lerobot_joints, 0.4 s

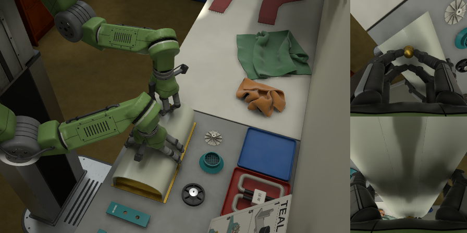R joints -31 -18 33 91 54 -122 -105, 364 31 825, 0 24 -97, -100 -1 0, 126, tips 18 -85 139, 18 84 139, -18 82 141, -18 -83 140. L joints -11 -54 81 78 133 131 -69, 352 146 888, 0 0 -100, 84 -54 0, 16, tips 18 16 147, 18 -16 146, -18 -8 143, -18 6 143. Torso joints 748. Base. Camera 612 -515 1704, -20 60 -77, 94 34 2
{"right_j1.pos": -30.8, "right_j2.pos": -17.8, "right_j3.pos": 32.5, "right_j4.pos": 91.3, "right_j5.pos": 54.1, "right_j6.pos": -122.3, "right_j7.pos": -105.1, "right_grip.pos": 100, "right_thumb_x.pos": 18.3, "right_thumb_y.pos": -85.2, "right_thumb_z.pos": 138.6, "right_index_x.pos": 18.4, "right_index_y.pos": 83.9, "right_index_z.pos": 139.1, "right_middle_x.pos": -18.4, "right_middle_y.pos": 82.3, "right_middle_z.pos": 140.9, "right_ring_x.pos": -18.4, "right_ring_y.pos": -83.2, "right_ring_z.pos": 140.4, "left_j1.pos": -10.8, "left_j2.pos": -54.3, "left_j3.pos": 80.7, "left_j4.pos": 77.7, "left_j5.pos": 132.6, "left_j6.pos": 130.7, "left_j7.pos": -69.1, "left_grip.pos": 13, "left_thumb_x.pos": 18.2, "left_thumb_y.pos": 15.9, "left_thumb_z.pos": 146.9, "left_index_x.pos": 18.4, "left_index_y.pos": -16.2, "left_index_z.pos": 146.1, "left_middle_x.pos": -18.4, "left_middle_y.pos": -7.5, "left_middle_z.pos": 143.1, "left_ring_x.pos": -18.4, "left_ring_y.pos": 5.8, "left_ring_z.pos": 143.0, "t1.pos": 747.5, "forward.pos": 0.0, "left.pos": 0.0, "turn_left.pos": 0.0}

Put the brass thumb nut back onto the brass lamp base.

{"right_j1.pos": -30.7, "right_j2.pos": -18.5, "right_j3.pos": 33.8, "right_j4.pos": 90.4, "right_j5.pos": 53.7, "right_j6.pos": -121.7, "right_j7.pos": -105.5, "right_grip.pos": 100, "right_thumb_x.pos": 17.9, "right_thumb_y.pos": -59.4, "right_thumb_z.pos": 146.8, "right_index_x.pos": 18.4, "right_index_y.pos": 40.8, "right_index_z.pos": 149.2, "right_middle_x.pos": -18.4, "right_middle_y.pos": 12.3, "right_middle_z.pos": 146.0, "right_ring_x.pos": -18.4, "right_ring_y.pos": -7.4, "right_ring_z.pos": 143.3, "left_j1.pos": -8.0, "left_j2.pos": -55.6, "left_j3.pos": 78.5, "left_j4.pos": 81.7, "left_j5.pos": 132.1, "left_j6.pos": 131.8, "left_j7.pos": -125.4, "left_grip.pos": 1, "left_thumb_x.pos": 18.3, "left_thumb_y.pos": 7.4, "left_thumb_z.pos": 143.9, "left_index_x.pos": 18.4, "left_index_y.pos": -6.1, "left_index_z.pos": 142.1, "left_middle_x.pos": -18.4, "left_middle_y.pos": -8.1, "left_middle_z.pos": 142.6, "left_ring_x.pos": -18.4, "left_ring_y.pos": 6.4, "left_ring_z.pos": 142.5, "t1.pos": 747.1, "forward.pos": -0.1, "left.pos": 0.2, "turn_left.pos": 0.0}
